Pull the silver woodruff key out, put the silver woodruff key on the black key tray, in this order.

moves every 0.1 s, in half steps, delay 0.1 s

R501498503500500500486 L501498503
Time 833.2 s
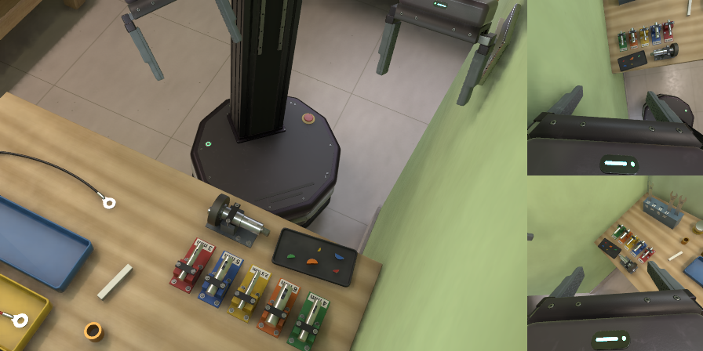C560 R484639378543573447412520456110e403617461 L561638368493590457424522561110e603564466

R508508495499496502500
R520522480497490503473
R531542462495482502500
R535566451494478504460
R535582451494478504460
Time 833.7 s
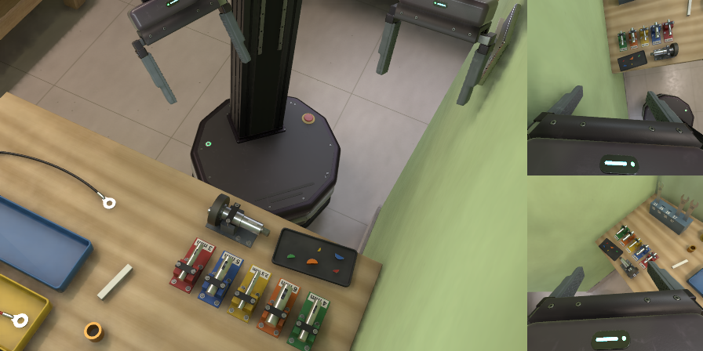C560 R490648370548573451418517445110e404618452 L561637367493590457424522561110e603565466

R533590456492478504460
R528594463492476505460
R526596469494476506460 L502498507
R527598472494476504464
R527602473492476504465
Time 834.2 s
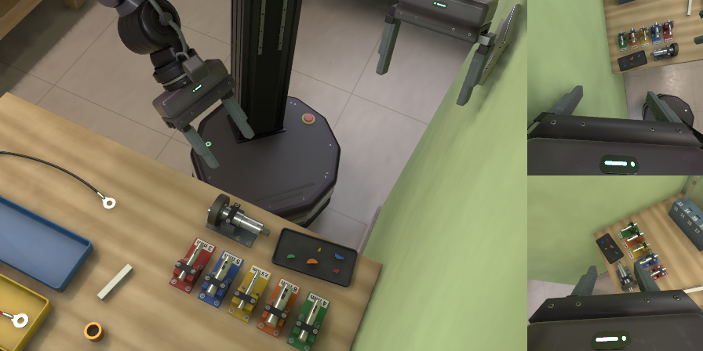C560 R498675359555573459432510427049e406625440 L561637368493590457424522561110e603564467

R525602477492478504500
R524602481492478505500
R524598485494476506500
R525590490494476504500
R522570493494480504500
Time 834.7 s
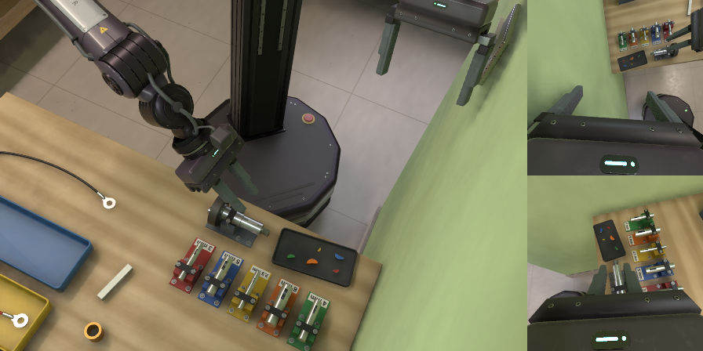C560 R505703353560573467450502413028e411638428 L561638368493590457424522561110e603564467

R512544496495488502500
R506522500497494501500
hold
hold
hold
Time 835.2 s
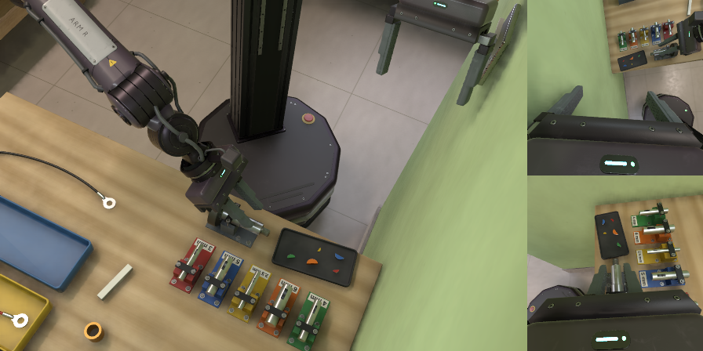C560 R507710352561573470456500410028e413642426 L561638368493590457424522561110e603564467

R501498503
hold
hold
R502496505
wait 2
R501498503500500500483
R506500500
R511502500
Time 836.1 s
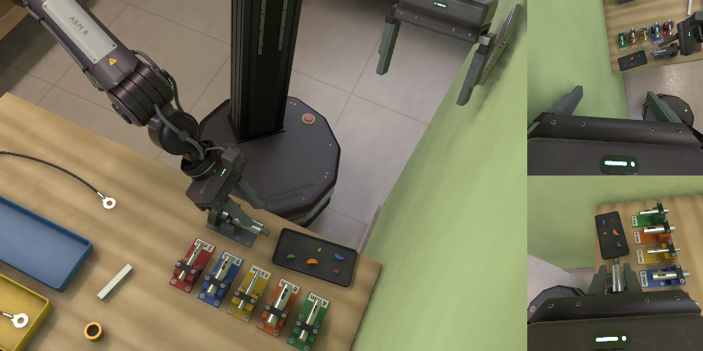C560 R507710352561573470456500410028e413642426 L561638368493590457424522561110e603564467

R511506498
R514510497
R511514498
R506516500
R506516502
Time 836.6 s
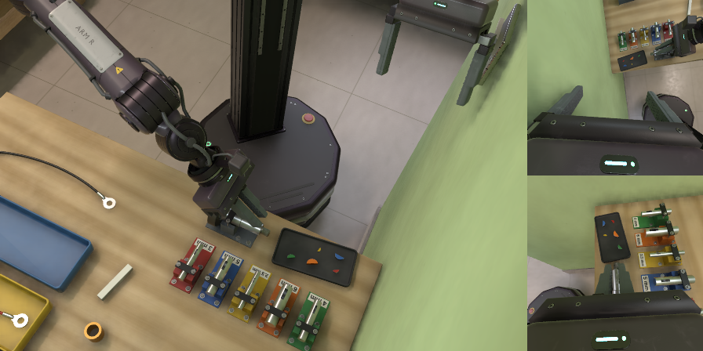C560 R510713351561573470456500410011e415645424 L561638368493590458424522561110e603564467

R504514501
R501508503500502500500
R501504503
hold
hold
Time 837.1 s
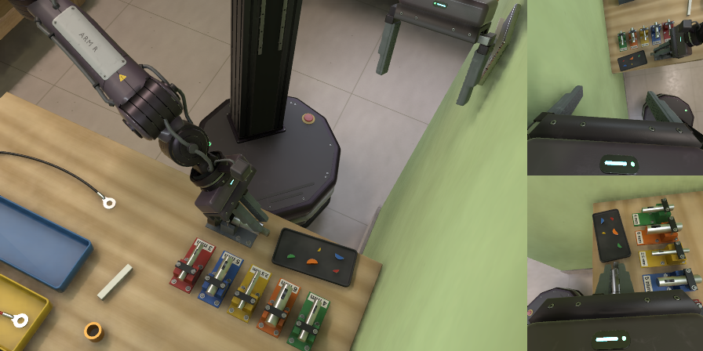C560 R510715351561573469455500411011e416646424 L561637368493590457424522561110e603564467

hold
R499502502
R497502501499500502489
hold
hold
hold
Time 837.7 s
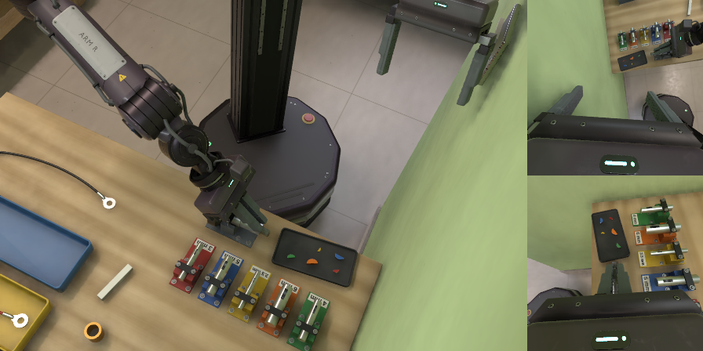C560 R510715350561573469455499411004e416646424 L561638368493590457424522561110e603564466

L501498503
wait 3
R501500504
R501498503
R501496503
R501494503
R501492503
hold
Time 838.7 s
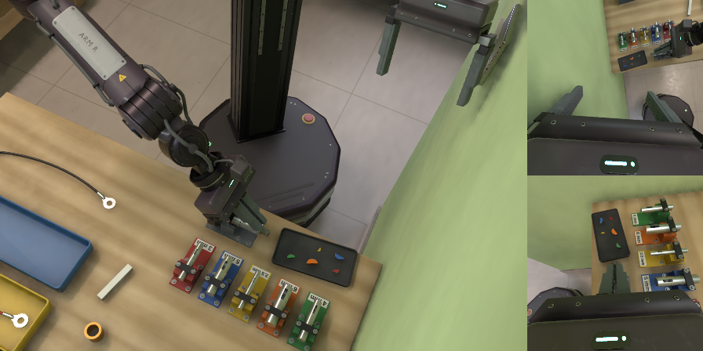C560 R510715350560573469455500411004e416646423 L561638367493590458424522561110e603564467

R501490503
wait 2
R503490503
R504488501
R504486501
R504484501499500497500
R503486503
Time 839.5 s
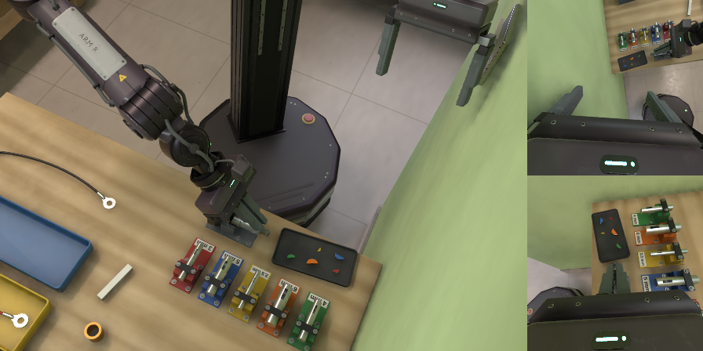C560 R511713350561573469455499411004e416646423 L561637368493590457424522561110e603564467

R500500506
R499500502
hold
hold
R501498504
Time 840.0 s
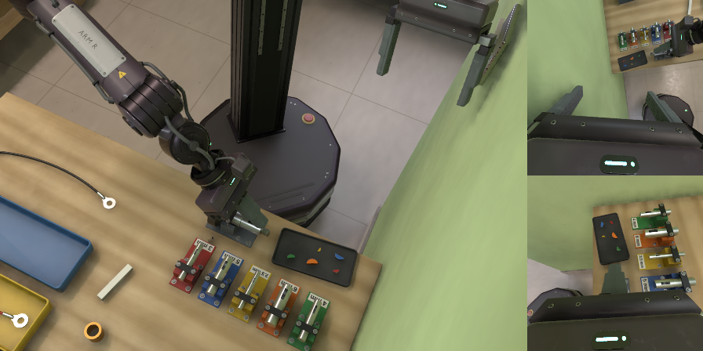C560 R511713350561573469455500411000e416646423 L561638367493590458424522561110e603564466

hold
R501498503
hold
hold
hold
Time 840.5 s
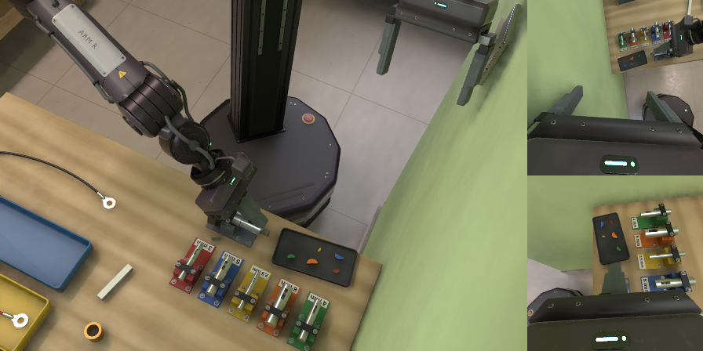C560 R511713350561573469455500411000e416646423 L561638368493590457424522561110e603564467

hold
hold
hold
hold
R501498503500500500516
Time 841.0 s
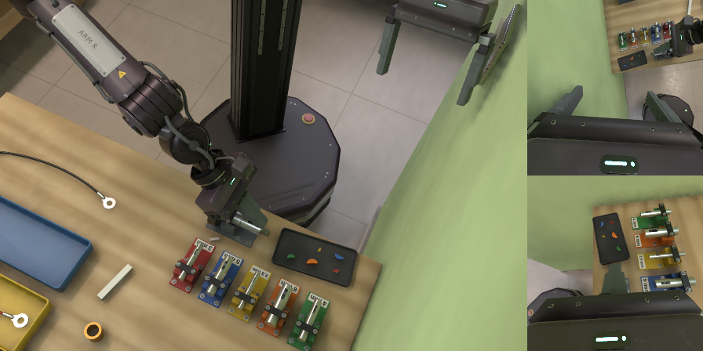C560 R511713350561573469455500411000e416646423 L561638368493590457424522561110e603564467

hold
hold
hold
hold
hold
hold
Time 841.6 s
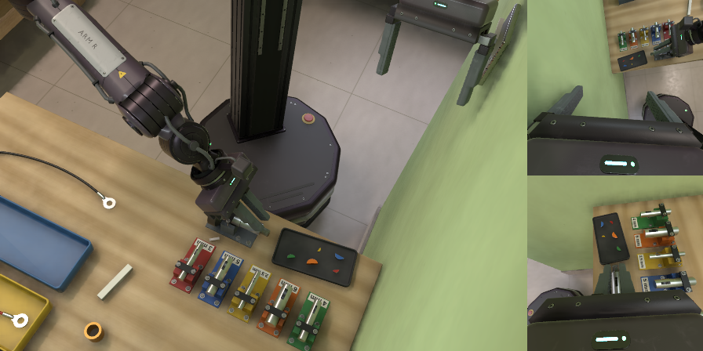C560 R511713350561573469455500411016e416646423 L561638368493590457424522561110e603564467

hold
R499480504501500504540
R494460506503500510540
R481440512506500513540
R465428519508500513500
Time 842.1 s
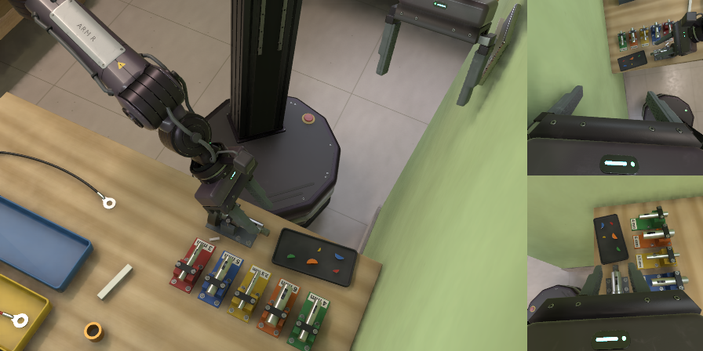C560 R509707351558576470455500411051e416645423 L561638367493590458424522561110e603564467

R453432525507500515500
R449448530507498515500
R461466524507498511500
R477482515504500506500
R490492509
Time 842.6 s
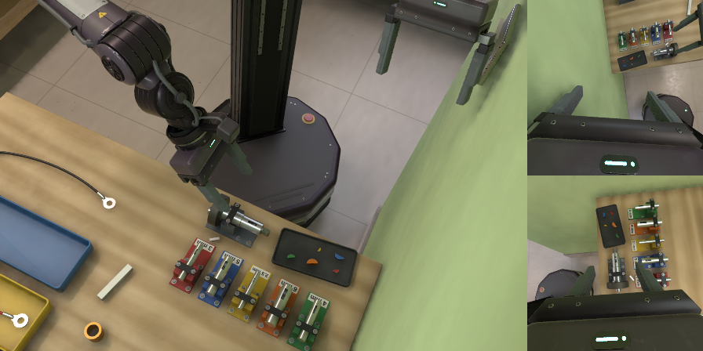C560 R497693356548584476455500411070e412636426 L561637368493590457424522561110e603564467

R498496506501500503500
hold
hold
R495502496500490500490
R488504487500480500479
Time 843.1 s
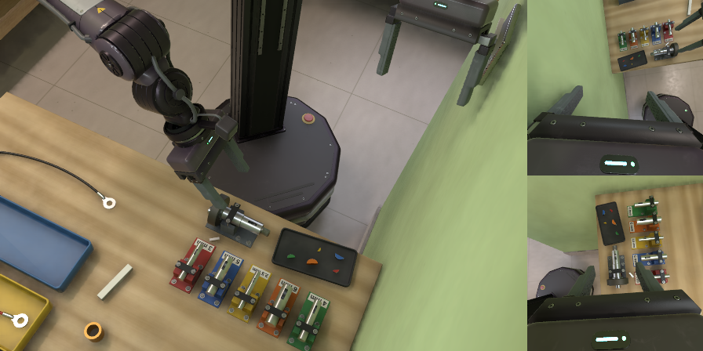C560 R496693356548585478458500409070e413636426 L561637368493590457424522561110e603564467

R481508481500472500500
R478512477499468502470
R480516480499466502500
R481520482499466502489
R482524485499466502500e531512462
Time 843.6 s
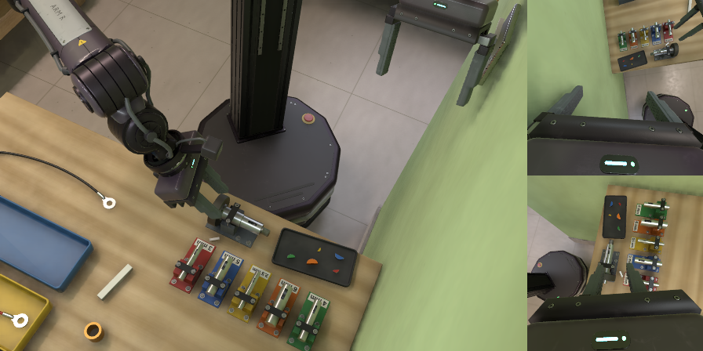C560 R491697350552585493487499401028e418641419 L561638367493590457424522561110e603564467

R485524488499468502500e531502462
R492514493500480500500e520488475
Re506480489
Re500476494
Re500476494
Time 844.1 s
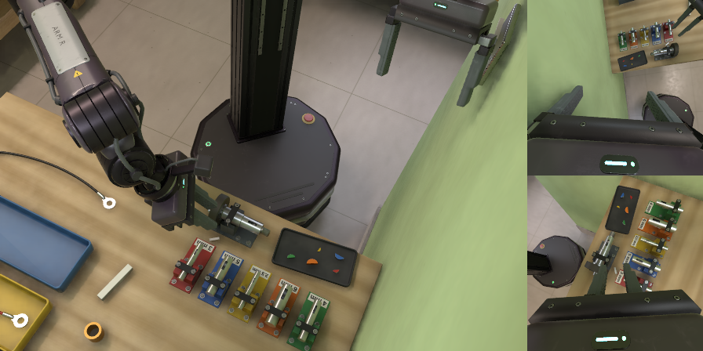C560 R488701348552585501503500400028e421637414 L561638367493590458424522561110e603564467

Re501476498
hold
Re502482494
Re502474494
Re503474497
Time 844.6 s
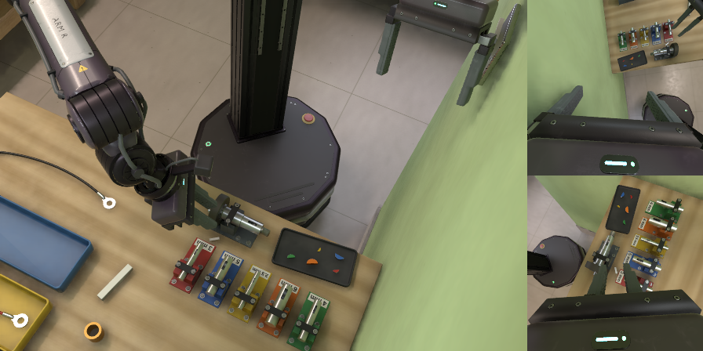C560 R488701348552585501502500400028e420632414 L561638367493590458424522561110e603564467

hold
R501498503499500502489e505484493
R496510499499488502500e518478481
R492522493500474500500e530482464
R488532491500468500500
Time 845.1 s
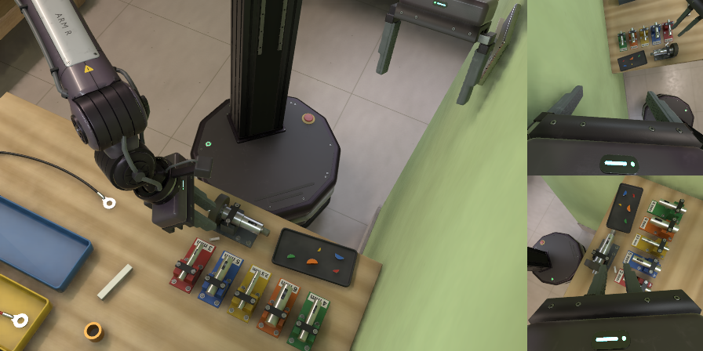C560 R487704347551586506512499401028e423626411 L561637368493590457424522561110e603564467

R490536492499466502500
R494538498499466502500
R499536502499466502500
R501532504499466502500e558492457
R502526505499468502500e562472463
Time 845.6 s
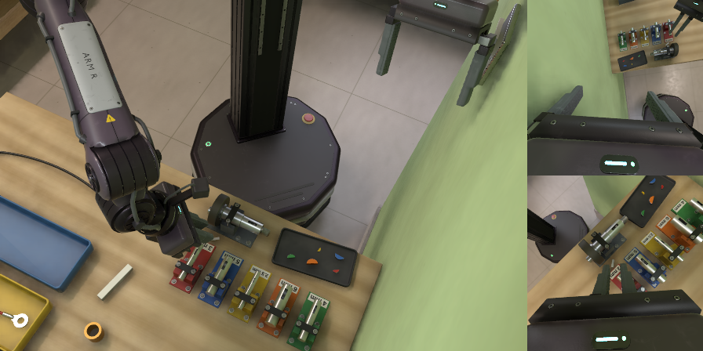C560 R486714345546586522544500410017e437625400 L561638367493590457424522561110e603564467

R502514505499474502500e551470471
R501506504499484502500e534482482
R501504504500492500500
hold
hold
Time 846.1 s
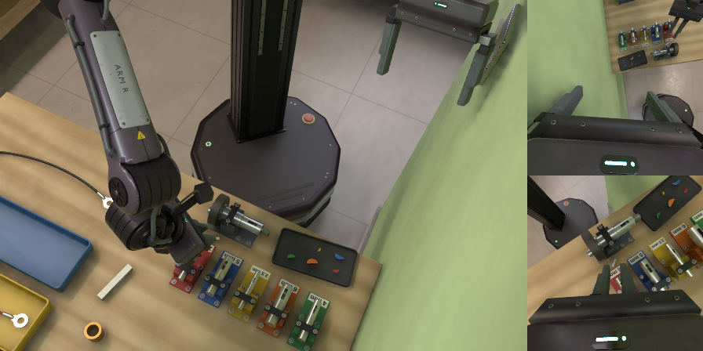C560 R486717346542586529557500418017e444620397 L561637368493590457424522561110e603565467

hold
L503500503
hold
R502500505
R504506508
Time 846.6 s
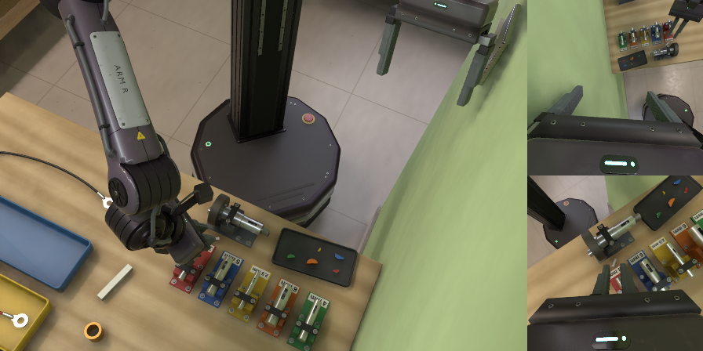C560 R486717346542586528556500417017e444620397 L561638367493590457424522561110e603565467

R505514508500498500500
R507520509
R511522510500498500500
R511524510500496500500
R511522510
